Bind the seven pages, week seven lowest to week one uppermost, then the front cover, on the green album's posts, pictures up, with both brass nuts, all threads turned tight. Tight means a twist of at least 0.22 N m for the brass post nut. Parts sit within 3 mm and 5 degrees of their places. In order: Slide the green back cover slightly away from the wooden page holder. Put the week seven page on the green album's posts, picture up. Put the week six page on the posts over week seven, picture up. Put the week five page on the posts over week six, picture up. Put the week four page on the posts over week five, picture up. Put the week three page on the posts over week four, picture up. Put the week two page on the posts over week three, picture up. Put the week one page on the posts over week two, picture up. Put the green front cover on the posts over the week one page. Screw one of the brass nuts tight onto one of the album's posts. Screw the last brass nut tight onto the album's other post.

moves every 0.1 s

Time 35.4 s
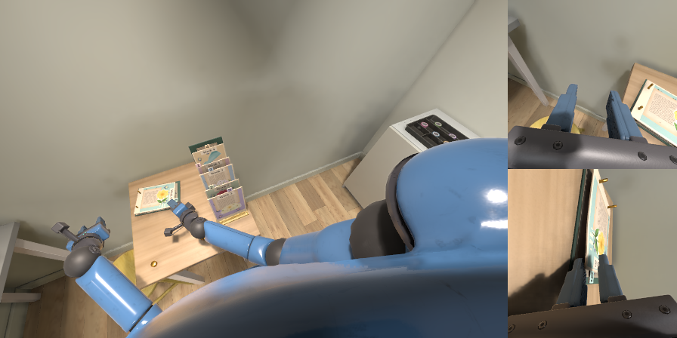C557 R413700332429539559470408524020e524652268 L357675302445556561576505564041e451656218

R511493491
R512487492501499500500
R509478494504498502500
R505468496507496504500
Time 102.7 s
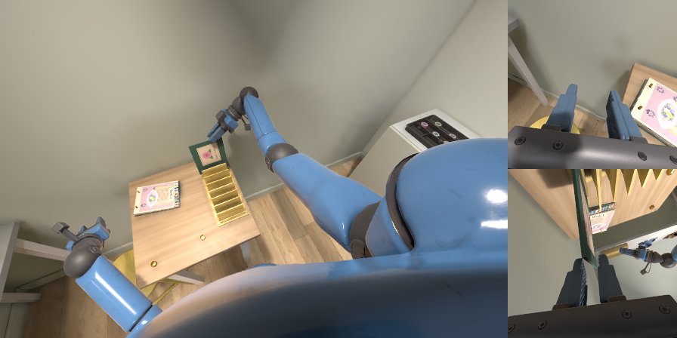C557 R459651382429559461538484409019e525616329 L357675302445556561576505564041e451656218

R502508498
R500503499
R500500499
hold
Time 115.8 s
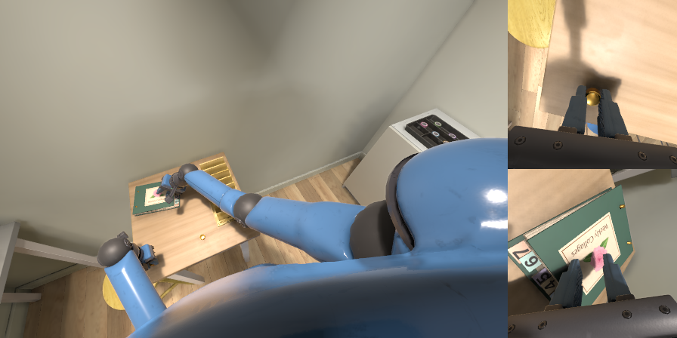C557 R400697345429570501430429500031e500632297 L405702273500600501587500550019e455655211

L494480509500501501500
L488482518501502502500
L481487530502502502500
L476492540503502502500
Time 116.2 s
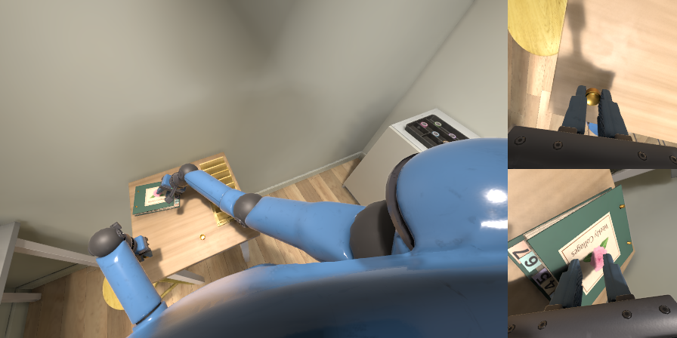C556 R398693349429570499430429499031e500629303 L401691285498600503587501550019e450653223

L471496548503503502500
L469498552503503502500
L469498553502502501500
L469498552501502500500
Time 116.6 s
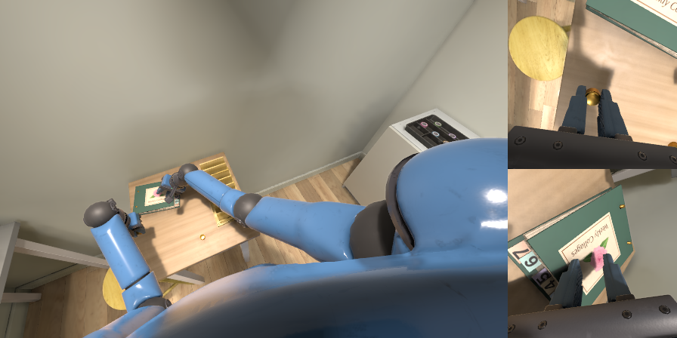C557 R400697345429570501430429500031e500632297 L390693300496600506590501544019e436654236

L469498551499502500500
L470498549498502499500
L474498543497502498500
L480497534497501497500
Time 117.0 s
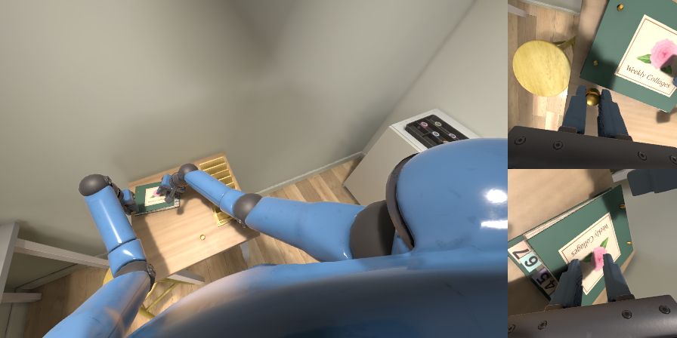C557 R400697345429570501430429500031e500632297 L376692324498600503591501541019e422645257

R501509499 L487498522497500498500
L492499512
hold
hold
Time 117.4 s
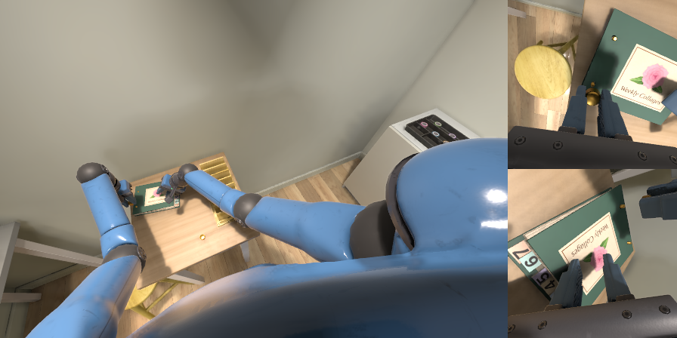C557 R400697345429570501430429500031e500632296 L373691330499600500591500541019e417640264

L499501501
hold
L499503501
L500507501
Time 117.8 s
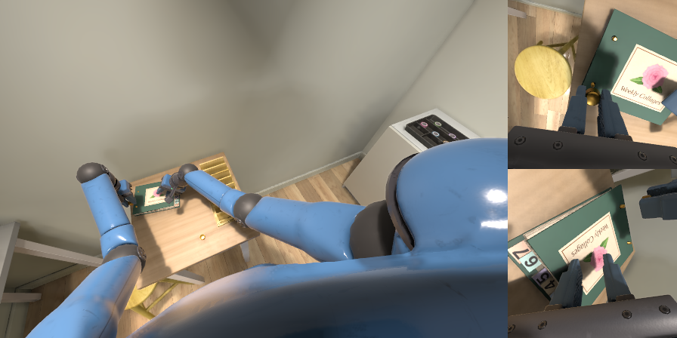C557 R400697345429570501430429500031e500632297 L373691330499600501591500541019e417640264

L500511501
L499514502
L499515502
L499512501
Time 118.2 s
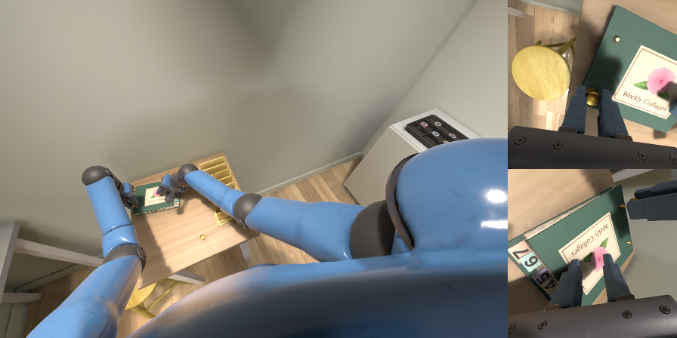C557 R400697345429570501430429500031e500632297 L373696330499600500591500541019e418640264

L499509501
L499507501
L499506501
hold
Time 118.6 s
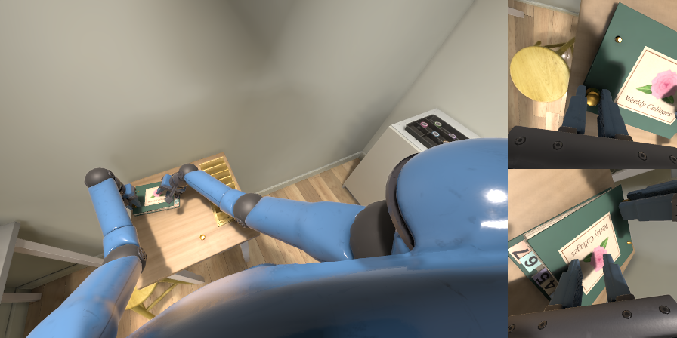C557 R400697345429570501430429500031e500632297 L373699330499600500591500541019e418640264

L499505501
hold
hold
L499502501500517500500
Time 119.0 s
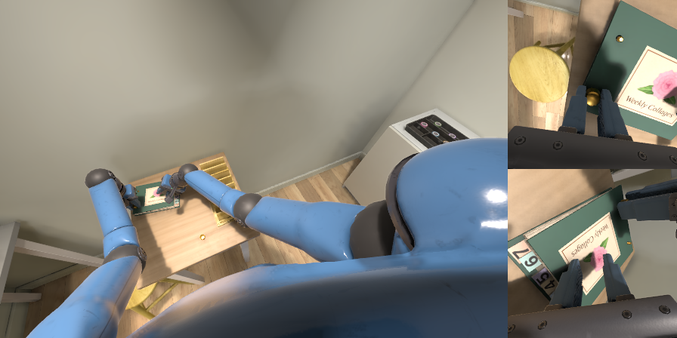C557 R399697345429570501430429500031e500632297 L373700330499600501591500541019e418640264

L499502501499535500500
L499502501499547500500
L499502501499555500500
L499502501499558500500
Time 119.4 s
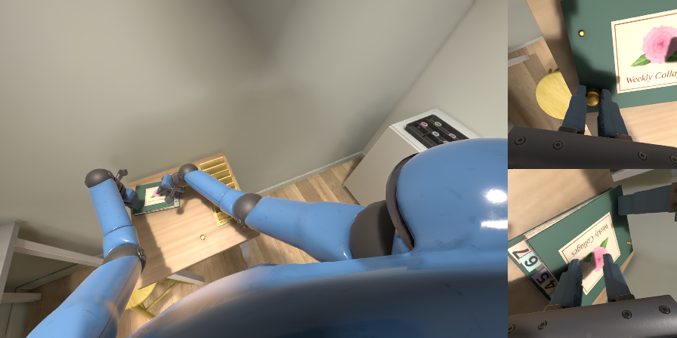C557 R399697345429570501430429500031e500632297 L373700330500600501597500475019e417640264

L499502502499558500500
L499502502499558500500
L499502502500559500500
L499502502500558501500
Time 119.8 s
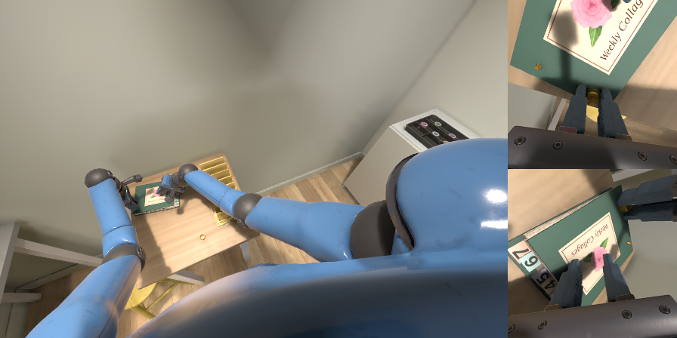C557 R399697345429570501430429500031e500632297 L373700330500600500541500409019e417640264

L499502502500558501500
L499502502500558500500
L499502502500558501500
L500502502500558501500
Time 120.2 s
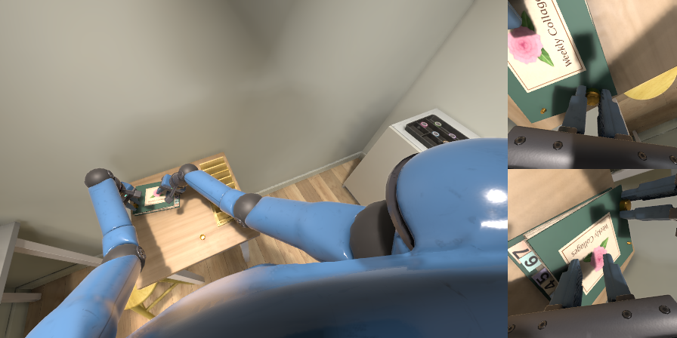C557 R399697345429570501430429500031e500632297 L373700330500600500456500410019e417640265

L500502502500558500500
L500502502500559500500
L500502502500559500500
L500502502500558500500
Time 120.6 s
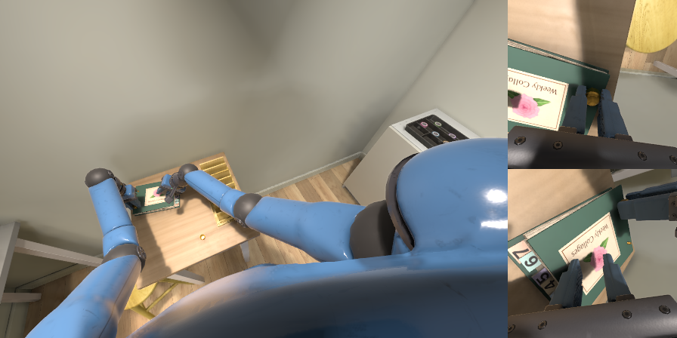C557 R400697345429570501430429500031e500632297 L373700331500600500402500479019e417640265

L500501501500558500500
L500501501500558500500
L500501501500558500500
L500501501500558500500
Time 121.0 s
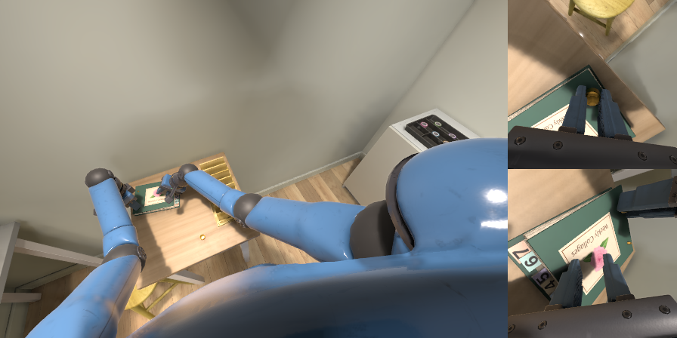C557 R400697345429570501430429500031e500632296 L373700330500600500422500562019e417640264

L500501501500558500500
L500501501500558500500
L500501501500558500500
L500501501500558500500
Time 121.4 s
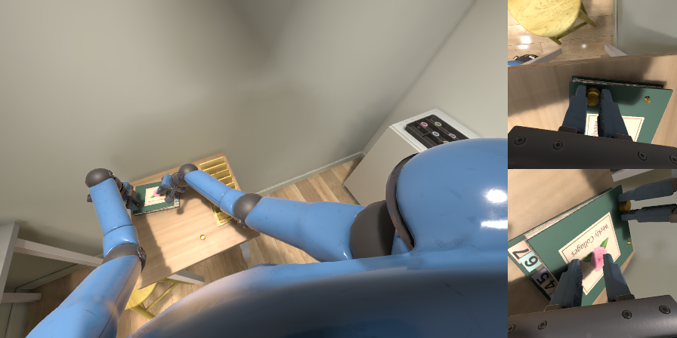C557 R400697345429570501430429500031e500632297 L373700330500600500488500599019e418640264

L500501501500557500500
L499501501500550500500
L499501501500540500500
L499501501500523500500
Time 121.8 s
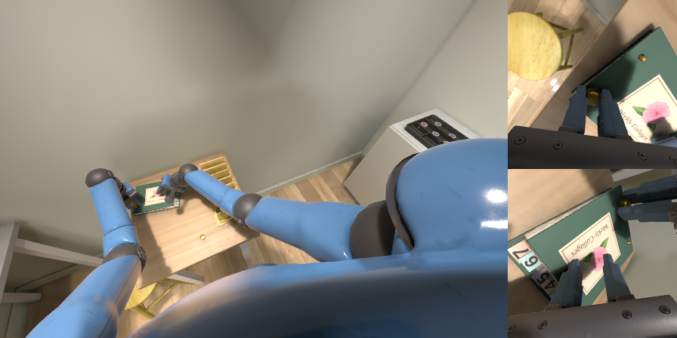C557 R400697345429570501430429500031e500632297 L373700330500600500568500573019e418640264

L500501501500508500500
hold
hold
L499501501500497500510
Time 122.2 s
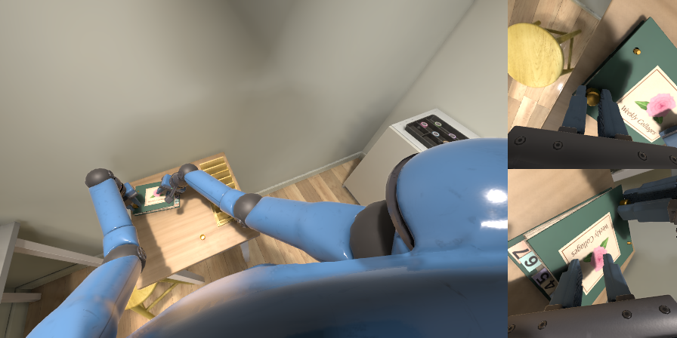C557 R400697345429570501430429500031e501632296 L373700330500600500573500568019e418640264

L499501501500492500500
L499501501500480500500
L499501501500466500500
L499501501500454500500
